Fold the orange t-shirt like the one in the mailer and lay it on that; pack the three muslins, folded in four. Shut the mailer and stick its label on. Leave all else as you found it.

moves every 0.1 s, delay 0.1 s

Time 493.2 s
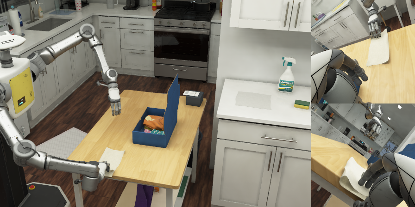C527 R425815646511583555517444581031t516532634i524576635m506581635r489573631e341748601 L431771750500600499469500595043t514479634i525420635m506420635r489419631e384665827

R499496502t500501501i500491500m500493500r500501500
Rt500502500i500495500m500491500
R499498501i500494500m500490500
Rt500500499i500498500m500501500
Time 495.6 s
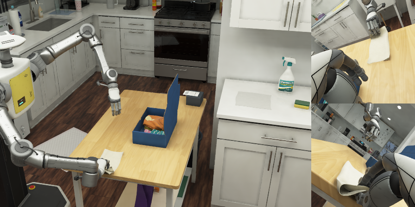C527 R425809646511583555517444581001t518545632i525560635m507565635r489570631e340746598 L431771750500600499469500595043t514479634i525420635m506420635r489419631e384665827

Rt500503499
Rt500503499
Rt500503499i500496499
Rt500503499
Rt500503499
Rt500504499
Rt500504499m500499500
Rt500504499
R499497501499500500500t500504499
R500494503497500501500t500504499i499496499
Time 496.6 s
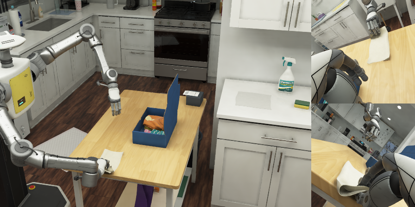C527 R425809646511583555517444581001t518545633i525560635m507564635r489569631e340745598 L431771750500600499469500595043t514479634i525420635m506420635r489419631e384665827

R500489505494499501500t500504499
R500484508491499502500t500504499m500499500
R501481511489499502500t500505498i499495498
R501479513488499502500t500505498
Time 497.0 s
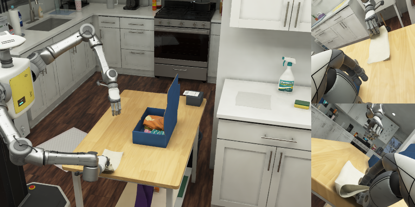C527 R425805648509588546518453587000t518546633i525560635m507564635r489569631e340738594 L431771750500600499469500595043t514479634i525420635m506420635r489419631e384665827

R502479516488499502500t500505498
R503479519487499502500t500505498
R503482521487499502500t500505499
R503484522487500502500t500505499
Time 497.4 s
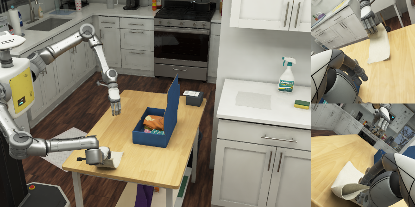C527 R427797655505596529517471594000t518546633i525560635m507564635r489569631e344727593 L431771750500600500469500595043t514479634i525420635m506420635r489419631e384665827

R503487524488500502500t500505498
R503489525488500502500t500505498i499494498e522475514
R504492526487500502500t500505498
R504494526487500502500t500505498
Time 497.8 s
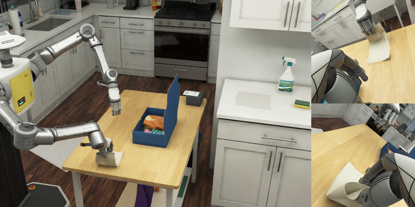C527 R428793664502599511518489598000t518546633i525560635m507564635r489569631e353716598 L431771750500600500469500595043t514479634i525420635m506420635r489419631e384665827

R503496527488500502500t500505498
R503499524488500502500t500505498
R503501521489500501500t500505498
R502501517492500501500t500505498
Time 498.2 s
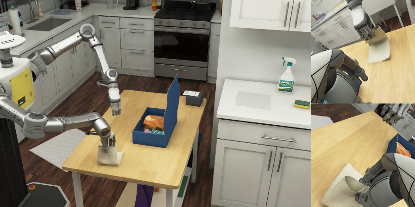C527 R430792674498600493518507598000t518545633i525560635m507564635r489569631e361710608 L431771750500600499469500595043t514479634i525420635m506420635r489419631e384665827

R500501511495500500500t500505498e511494515
R499501505497500500500t500505499m500499500
R499499501t500505499
Rt500505498
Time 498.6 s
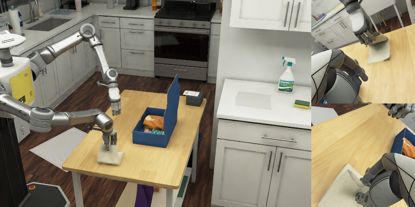C527 R431793678497599486518515597000t518545633i525560635m507563635r489569631e364708611 L432771750500600499469501595043t514479634i525420635m506420635r489419631e384665827

Rt500505498
Rt500505498
Rt500506498
R498499500t500506498
Rt500506498
Rt500505498
Rt500505498
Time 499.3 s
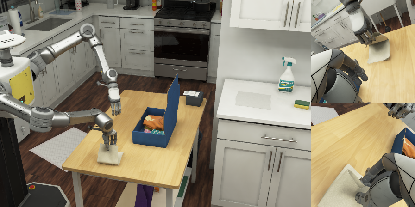C527 R431793678497599486518514597000t518545633i525560635m507563635r489569631e364708611 L431771750500600499469501595043t514479634i525420635m506420635r489419631e384665827

Rt500506498
Rt500506498
R499500503t500506498
R500501507498500500500t500506498
R502503512496500501500t500506498
R503505516495500501500t500506498
R503508518495500501500t500506498
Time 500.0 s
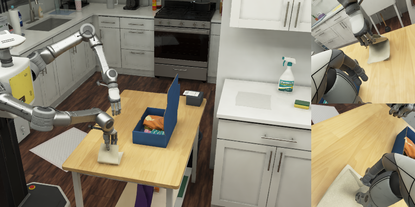C527 R431794681496598482518518597000t518545633i525560635m507563635r489569631e367708616 L431771750500600499469501595043t514479634i525420635m506420635r489419631e384665827

R503510518496500500500t500506498
R502513516496500500500t500506498
R501516514496500500500t500506498
R501517512497500500500t500505498
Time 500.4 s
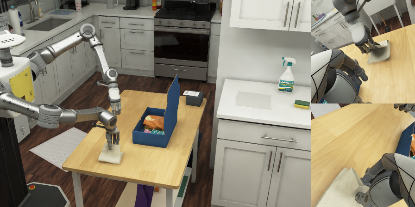C527 R433800689495597475518525595000t518546633i525560635m507563635r489569631e372711625 L431771750500600499469501595043t514479634i525420635m506420635r489419631e384665827

R500516509498500500500t500505498e506508517
R499513506t500506498e505508513
R499510504499500499500t500506498
R499506501t500506498
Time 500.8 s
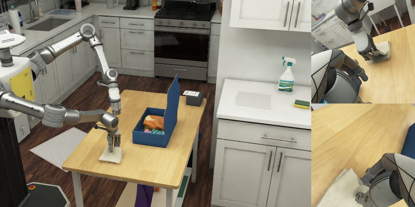C527 R434806692494596473518527595000t518545633i525560635m507563635r489569631e373714630 L432772750500600499469501595043t514479634i525420635m506420635r489419631e384665827

Rt500506498
Rt500506498
Rt500506498
Rt500505498r500499500
R499499501503500500500t499501499i500498499m500501500r500501500
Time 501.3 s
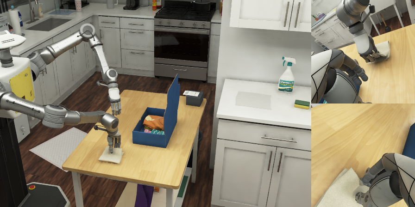C527 R434807692495596473518528594000t518545633i525560635m507563635r489569631e374715630 L431771750500600499469501595043t514479634i525420635m506420635r489419631e384665827

R499498503507500499500t498492501i500506500m500506500r500503500
R499498504509500498500t497484501i500513500m500510500r500505500
R499499504510500498500t497484502i500513501
R500499504510500498500t498490501
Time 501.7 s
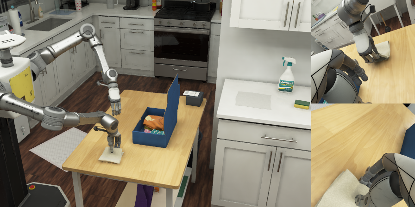C527 R434807695497599484518516597024t515532634i525571635m507572635r489573631e372718627 L431771750500600499469501595043t514479634i525420635m506420635r489419631e384665827

R500499504509500498500
R499498504509500498500
R499499504509500498500
R499499503507500499500
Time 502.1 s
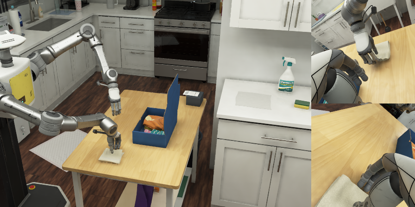C527 R435807697499600495518505598029t515528635i525573636m507573635r489574631e369723623 L432771750500600499469501595043t514479634i525420635m506420635r489419631e384665827

R499499501
hold
hold
R499492501
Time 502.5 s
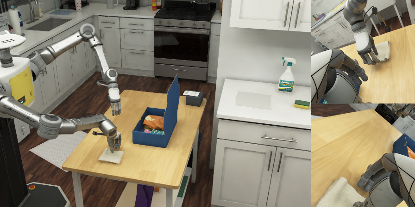C527 R435807698500600500518500598029t515528635i525573636m507573635r489574631e368724623 L431771750500600499469501595043t514479634i525420635m506420635r489419631e384665827

R499484502e502491501
R499480502e502488500
R498481502e502488500
R499481501
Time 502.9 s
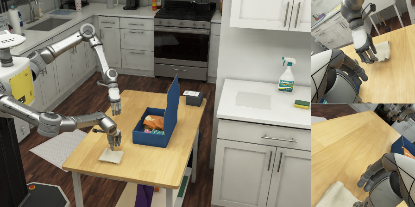C527 R435801699500600500518500598029t515528635i525573636m507573635r489574631e369719622 L431771750500600499469501595043t514479634i525420635m506420635r489419631e384665827

R500482501
R499489501
hold
hold
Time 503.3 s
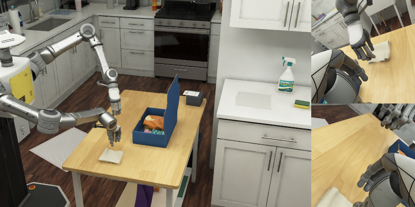C527 R435795699500600500518500598029t515528635i525573636m507573635r489574631e369716621 L431771750500600499469501595043t514479634i525420635m506420635r489419631e384665827

hold
R497494494500502500500 L499499495501502500500
R495488487500505500500 L500500489501504500500
R494482479500507499500 L500500483500505500500
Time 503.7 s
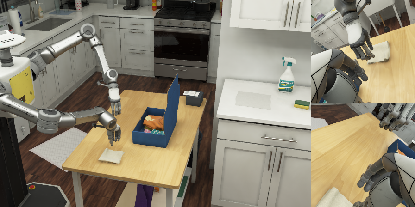C527 R434792696500600500523500597029t515528635i525573636m507573635r489574631e368714618 L432772747500600500472500596043t514479634i525420635m506420635r489419631e386664824

R492479475500509500500 L501501479500505500500
R491476471500510500500e485479475 L501502476500506499500
R491475469500511500500e483476474 L501503473500507499500
R491476468500512500500 L501504472500508500500
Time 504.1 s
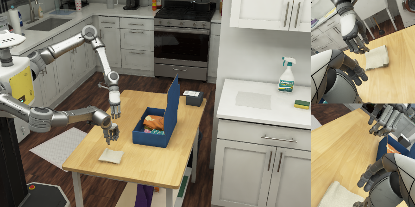C527 R432783685501600500536500593029t515528635i525573636m507573635r489574631e361704607 L433773738500600500480500598043t514479634i525420635m506420635r489419631e390666817

R490480468500512501500 L500505471500508500500
R490480467500512500500 L500503469499507499500
R489484467500511500500 L499506470499507499500
R490486466500510500500 L499506470500507500500
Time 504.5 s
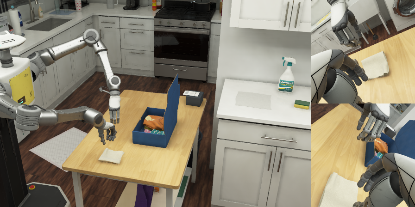C527 R428776671500600500551500586029t515528635i525573636m507573635r489574631e351697596 L433776726500600500491500600043t514479634i525420635m506420635r489419631e395669806

R490488466500509501500e480489483 L499506469500506500500
R490490466500508501500e481489485 L498507468499506500500
R490490466500508500500 L498509468498506500500
R489491465500508500500 L498510467499506499500
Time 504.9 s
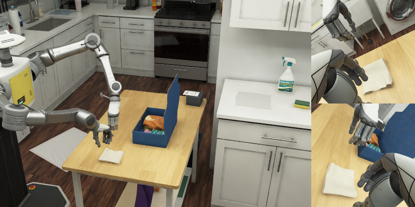C527 R424771656500600500562500579029t515528635i525573636m507573635r489574631e341692588 L433779712499600499501501600043t514479634i525420635m506420635r489419631e400674794

R489492465500507500500 L498511466499505499500
R489492464500507500500 L496512464499505500500
R489493464500507501500 L496513464498505500500
R489493464499507501500e479493490 L497513464498506499500
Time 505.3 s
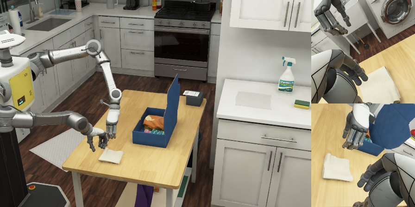C527 R420768641500600501570499571029t515528635i525573636m507573635r489574631e330690581 L432784696499600498509502600043t514479634i525420635m506420635r489419631e403681781

R489494464499507500500e479492491 L497514464499506499500
R489495466500507500500 L496514465499505499500
R490497469500506500500 L496513468499504500500
R492498475499505500500 L497511474499503500500
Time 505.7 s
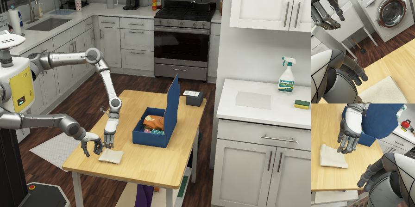C527 R416767626500600501577499564029t515528635i525573636m507573635r489574631e320687577 L431791681499600497517503599043t514479634i525420635m506420635r489419631e403689767

R494498482499504501500 L497508481499503499500
R496499491 L498504491
L499501498
L499499501
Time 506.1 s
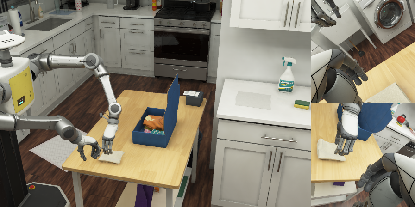C527 R414767620499600500579500561029t515528635i525573636m507573635r489574631e317687576 L431793675499600497519503598043t514479634i525420635m506420635r489419631e403693762

hold
hold
hold
R500498502
R500498503
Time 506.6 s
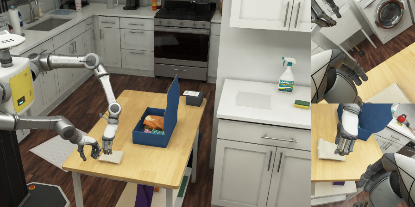C527 R414767620499600500579501561029t515528635i525573636m507573635r489574631e317687576 L430793675500600497519503598043t514479634i525420635m506420635r489419631e403693762

hold
hold
hold
L499505501
L499511501
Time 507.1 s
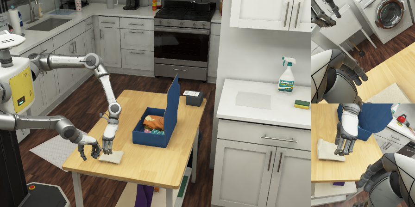C527 R414767621499600500579501562029t515528635i525573636m507573635r489574631e317687576 L431794675500600497519503598043t514479634i525420635m506420635r489419631e403693762

L499519501
L500523501
L500526501
L499525501
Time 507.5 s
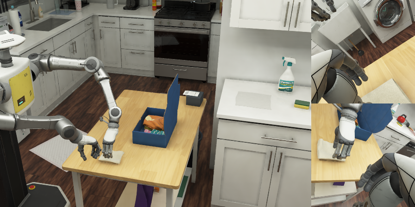C527 R414767621499600500579501562029t515528635i525573636m507573635r489574631e317687576 L431802675499600497519503598043t514479634i525420635m506420635r489419631e403702761

L499520501
L499514501
L498508501
hold
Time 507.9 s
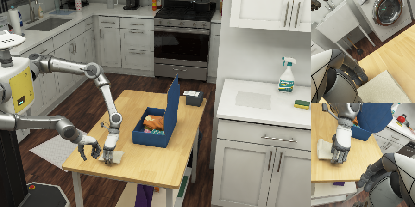C527 R414767621499600500579501562029t515528635i525573636m507573635r489574631e317687576 L431810675499600497519503598044t514479634i525420635m506420635r489419631e403708760

hold
hold
hold
L499501502t501496500i500504500m500503500r500504500
L500501503t501495500i500505500m500505500r500505500
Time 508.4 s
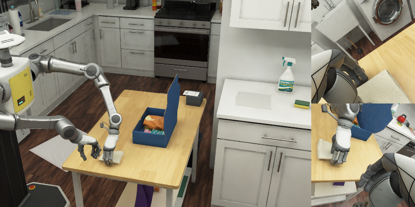C527 R414767621499600500579501562029t515528635i525573636m507573635r489574631e317687576 L431810675500600497519503598043t514479634i525420635m506420635r489419631e403708760

L500501505i500505500r500505500
L499501505t501496500i500505500m500505500r500505500
L499501505t501496500i500505500m500505500r500505500
L499501506i500505500m500505500r500505500
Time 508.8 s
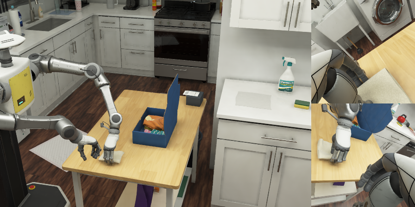C527 R414767621499600500579501562029t515528635i525573636m507573635r489574631e317687576 L431810676500600497519503598030t515474634i525428636m506427635r489427631e403707761

L499501506t500497501i500506500m500505500r500505500
L499501506t500498501i500506500m500505500r500505500
L499501506t500498501i500506500m500505500r500505500
L499501506t501497500i500506500m500505500r500505500
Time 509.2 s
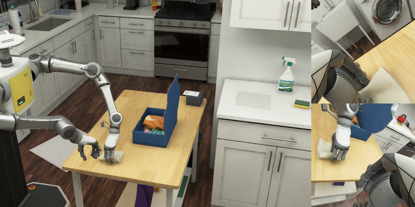C527 R414767621499600500579501562029t515528635i525573636m507573635r489574631e317687576 L431810678500600497519503598020t515469634i525434636m506432635r489433631e403707763

L499501506t501496500i500506500m500505500r500505500
L499501505i500507500m500505500r500506500
L499501503t500497501i500507500m500505500r500506500
Lt501496501i500508499m500506500r500506500
